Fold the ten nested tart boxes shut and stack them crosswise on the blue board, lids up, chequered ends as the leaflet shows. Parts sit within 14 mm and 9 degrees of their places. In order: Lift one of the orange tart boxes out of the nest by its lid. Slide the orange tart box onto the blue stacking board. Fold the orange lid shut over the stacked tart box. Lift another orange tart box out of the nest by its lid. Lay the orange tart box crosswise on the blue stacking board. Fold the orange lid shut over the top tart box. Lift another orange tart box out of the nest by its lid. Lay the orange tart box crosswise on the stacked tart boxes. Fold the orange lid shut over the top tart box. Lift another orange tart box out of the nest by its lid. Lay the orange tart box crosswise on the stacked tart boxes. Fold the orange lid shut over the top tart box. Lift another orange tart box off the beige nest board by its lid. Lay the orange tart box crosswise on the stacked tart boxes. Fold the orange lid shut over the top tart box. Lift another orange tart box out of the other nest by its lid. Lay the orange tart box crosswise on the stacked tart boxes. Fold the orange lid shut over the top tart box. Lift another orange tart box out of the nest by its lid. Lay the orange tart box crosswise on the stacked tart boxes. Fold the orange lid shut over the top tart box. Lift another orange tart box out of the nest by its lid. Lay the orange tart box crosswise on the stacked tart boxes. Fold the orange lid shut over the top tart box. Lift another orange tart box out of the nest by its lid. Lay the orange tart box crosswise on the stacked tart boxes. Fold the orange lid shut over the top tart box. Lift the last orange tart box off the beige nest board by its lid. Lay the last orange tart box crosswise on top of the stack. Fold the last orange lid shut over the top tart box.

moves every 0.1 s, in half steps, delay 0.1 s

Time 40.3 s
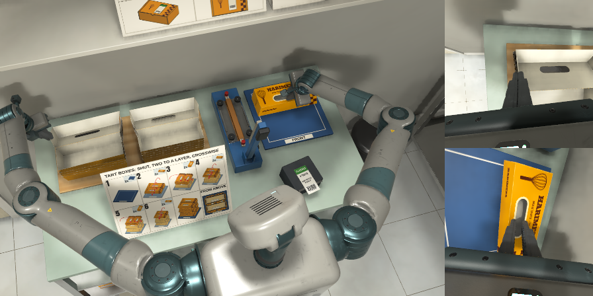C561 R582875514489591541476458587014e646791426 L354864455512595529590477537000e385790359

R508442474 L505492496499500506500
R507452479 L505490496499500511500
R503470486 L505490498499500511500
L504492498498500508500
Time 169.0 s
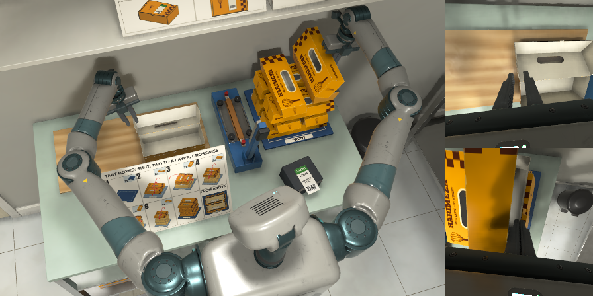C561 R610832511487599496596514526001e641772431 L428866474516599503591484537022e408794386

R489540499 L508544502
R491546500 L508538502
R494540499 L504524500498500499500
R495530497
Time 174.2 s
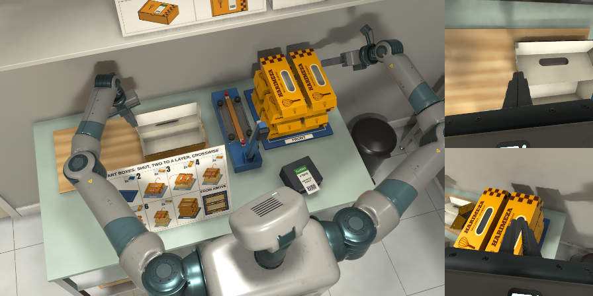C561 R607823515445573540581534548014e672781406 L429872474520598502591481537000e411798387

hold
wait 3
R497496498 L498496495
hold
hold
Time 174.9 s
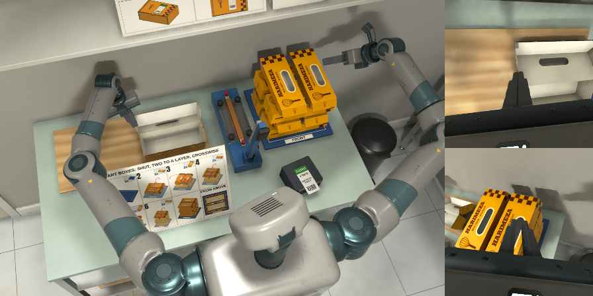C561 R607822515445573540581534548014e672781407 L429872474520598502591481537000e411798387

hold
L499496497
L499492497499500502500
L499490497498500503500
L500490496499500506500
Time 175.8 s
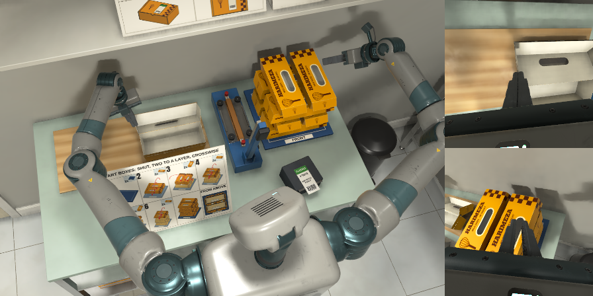C561 R607822515445573540581534548014e672781407 L429871474516599501591484537000e412797388

L499498497498500503500
L500498496500500504500
L500498496
L498502495502500497500
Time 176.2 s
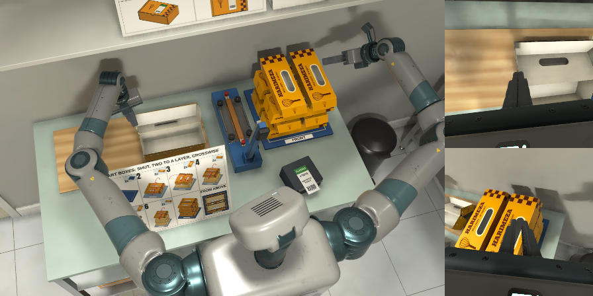C561 R607822515445573540581534548014e672781407 L429871474514599500592487537000e412796389

L498506496501500489500e507504499
L496508495502500488500
L498506496502500488500
L498506496
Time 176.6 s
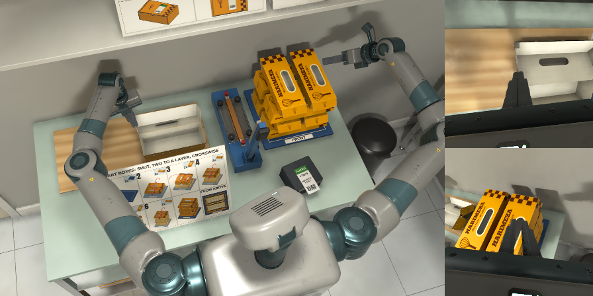C561 R607822515445573540581534548014e672780407 L429872474518598501591483537000e412797388

L499504497502500492500
L499504497
L498502496503498495500
L500484496500498500500
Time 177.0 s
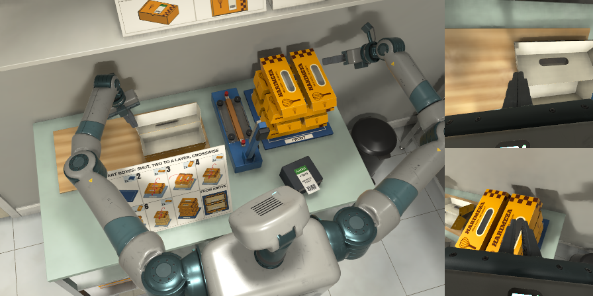C561 R607822515445573540581534548014e672780407 L429873474521598502591479537000e411798387

L500462496499500506500
L504442498
L505436498
L507444499
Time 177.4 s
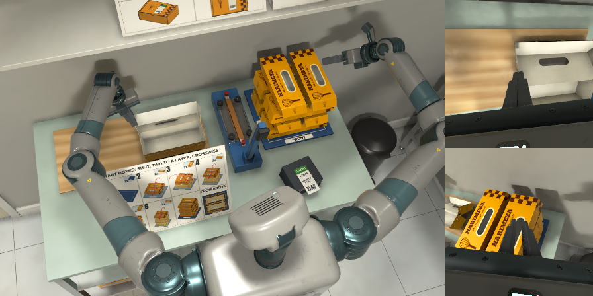C561 R607822515445573540581534548014e672780407 L429867474519598502591482537000e410794387

L507458499
L505474498
hold
hold
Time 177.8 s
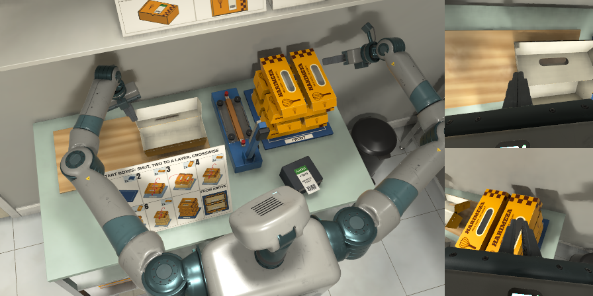C561 R607822515445573540581534548014e672780407 L430861475518598502591482537000e410792388

hold
hold
L496504495
L494514494
L492524493
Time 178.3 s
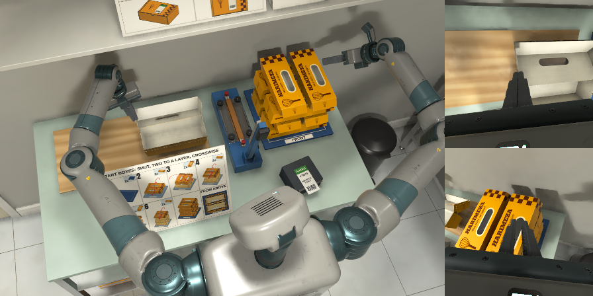C561 R607822515445573540581534548014e672780407 L430862475518598502591482537000e410792388

L492532493499498497500
L494536494
L496538495500500496500
L497538494
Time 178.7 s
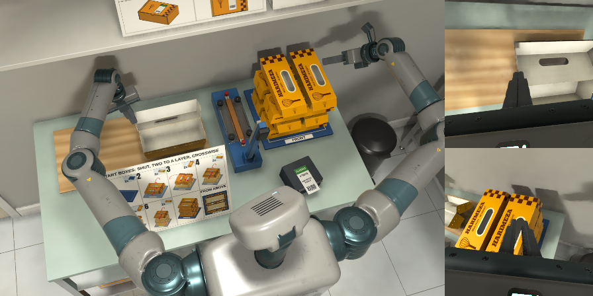C561 R607822515445573540581534548014e672780407 L429868474519598502591482538000e411796388

L496536495e512516502
L498526496502500501500e510508506
L500518496500500504522
hold
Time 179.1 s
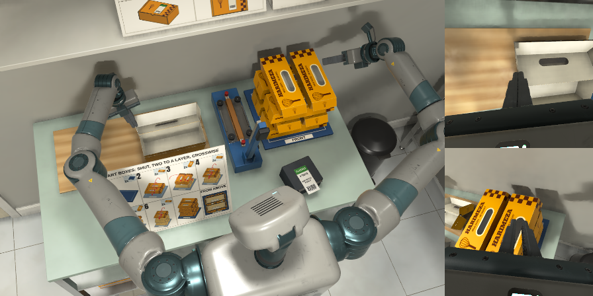C561 R607822515445573540581534548014e672780407 L429873474519598502591482538017e411797387

hold
hold
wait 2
L498496496
L496484495
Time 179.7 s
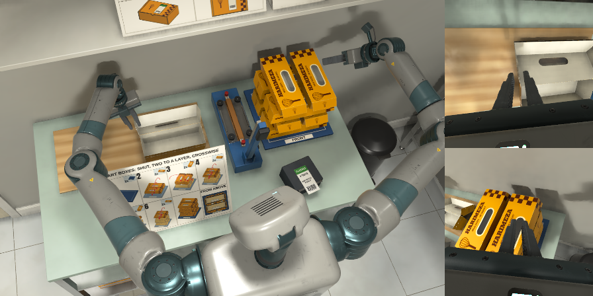C561 R607822515445573540581534548014e672780407 L429873474518598501591483538022e412797388

L493472496
L493460496
L493460496
L495470497
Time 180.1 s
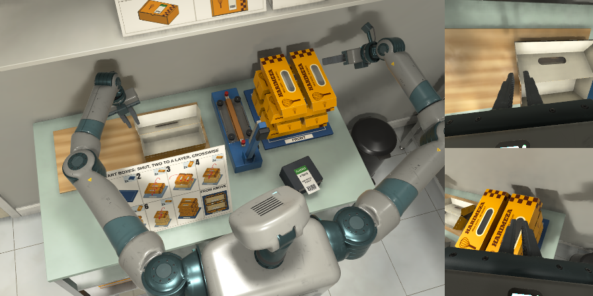C561 R607822515445573540581534548014e672780407 L428868474518598502591483538022e411795387

hold
L498492496
hold
hold
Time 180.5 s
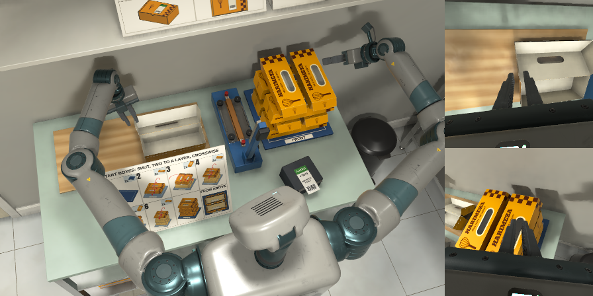C561 R607822515445573540581534548014e672780407 L428866474518598501591483538022e410794387

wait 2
L503512499499500502500
L506526501497500501500
L509536500
L507532499497500501500
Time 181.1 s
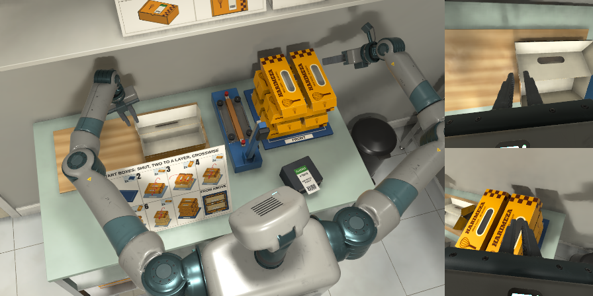C561 R607822515445573540581534548014e672780407 L428869474518598501591483538022e413796389

L504522498
hold
hold
hold
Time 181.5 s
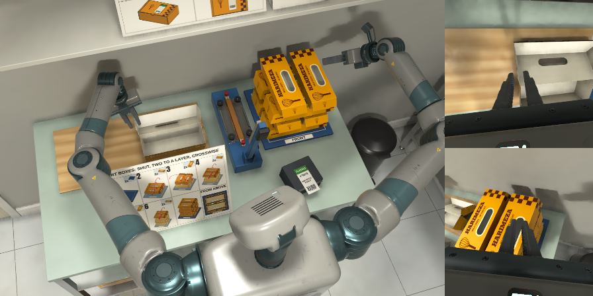C561 R607822515445573540581534548014e672780407 L429873475517598500591484538022e414797389

L499498497500500500478
hold
hold
hold
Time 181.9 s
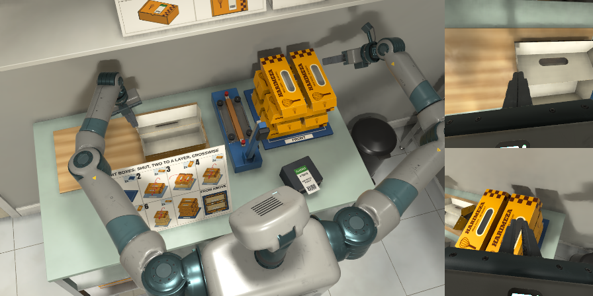C561 R607822515445573540581534548014e672780407 L429873475517599499591484538000e414797390

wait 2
L498498495501500498500
L498496495502500497500
hold
L498492496500500496500
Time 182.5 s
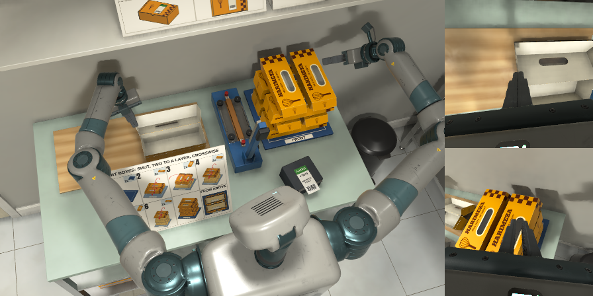C561 R607822515445573540581534548014e672780407 L429873475518598500591483538000e414797389

L499490497500500496500
L499488497
L499488497502498497500
hold
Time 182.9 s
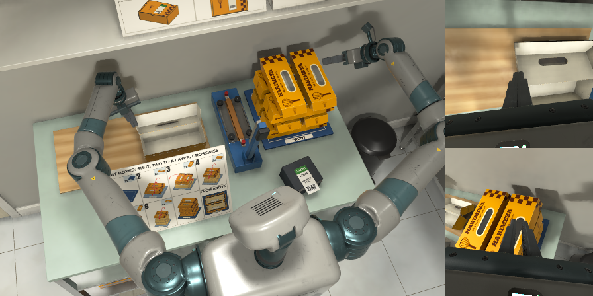C561 R607822515445573540581534548014e672780407 L429871475520598500591482538000e413797389

hold
hold
hold
hold
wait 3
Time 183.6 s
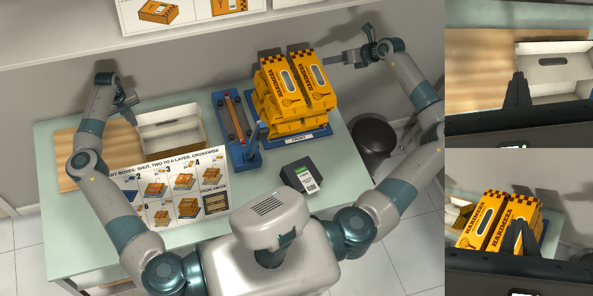C561 R607822515445573540581534548014e672780407 L429871475520598501590481538000e413797389

hold
hold
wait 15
L500498496499502497500
hold
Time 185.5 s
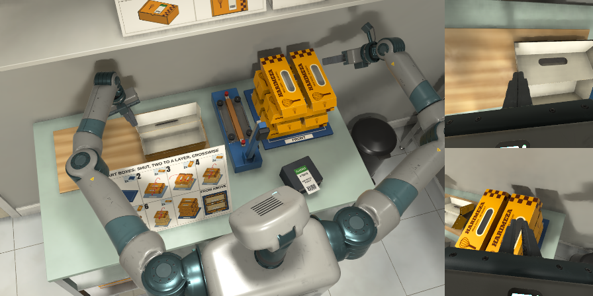C561 R607822515445573540581534548014e672780407 L429871475520598501590481538000e413797389

hold
hold
hold
hold
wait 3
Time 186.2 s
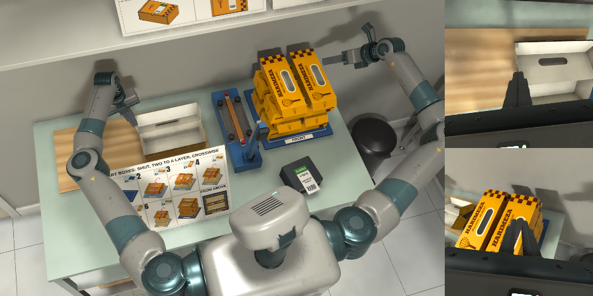C561 R607822515445573540581534548014e672780407 L429871475521598500591481538000e413797389

hold
hold
hold
hold
hold
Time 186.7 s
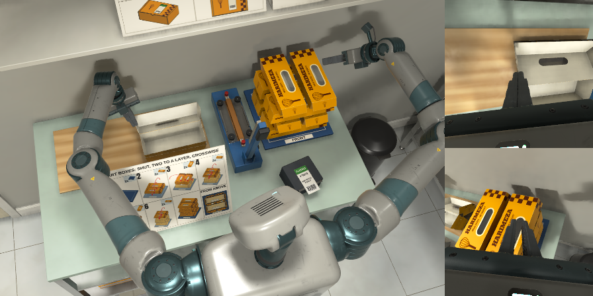C561 R607822515445573540581534548014e672780407 L429871475521598500591480538000e413797389

hold
L498496495
L500494496501500503500
L500490496500500504500
L499490497499500506500
L502492497499500506500
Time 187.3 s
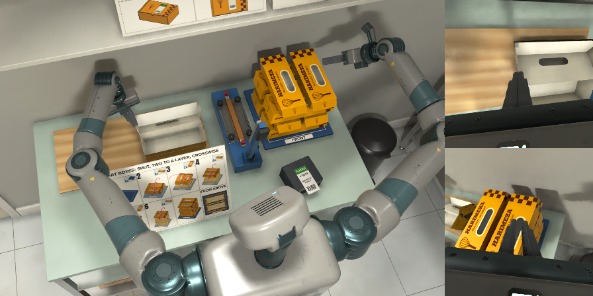C561 R607822515445573540581534548014e672780407 L429870475519598500591482538000e413796389

L502496497499500506500
hold
L500498496497500505500
hold
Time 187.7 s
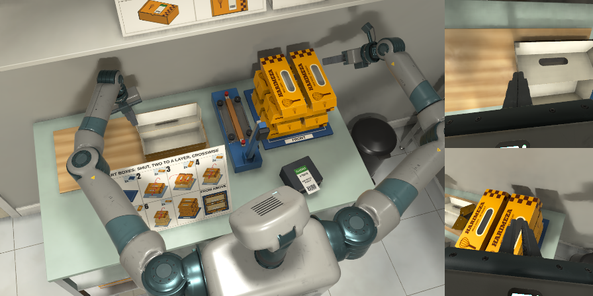C561 R607822515445573540581534548014e672780407 L429870475516599499591485538000e414796390

L501498498499500506500
hold
L500502496502500497500
L497506494501500489500
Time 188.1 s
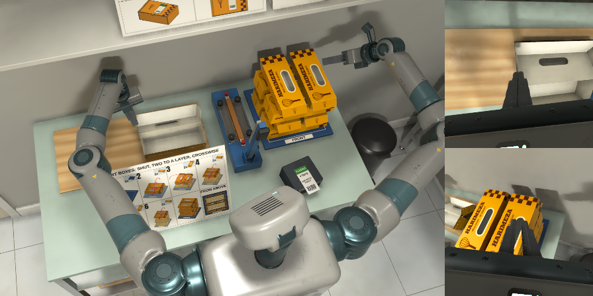C561 R607822515445573540581534548014e672780407 L429870475513599499592488538000e415795390

L494508494503500486500
L496506495
L498506496502500492500
L499504497502500492500
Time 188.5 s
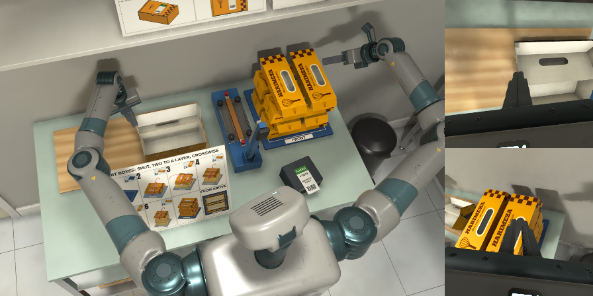C561 R607822515445573540581534548014e672780407 L429871475519598500591482538000e413797389

L499506497
L499502497503500495500
L498484496500500500500
L500462496499500506500e504474509
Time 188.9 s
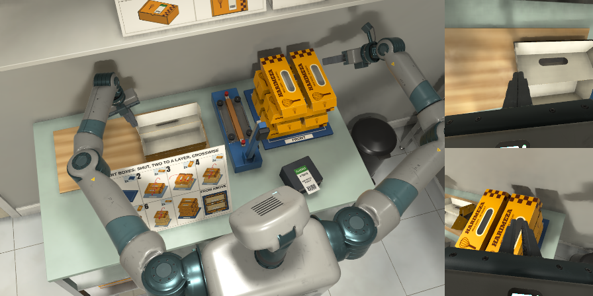C561 R607822515445573540581534548014e672780407 L429872475522598501590479538000e413798389

L502442497e503462511
L505436498
L507444499
L508458498
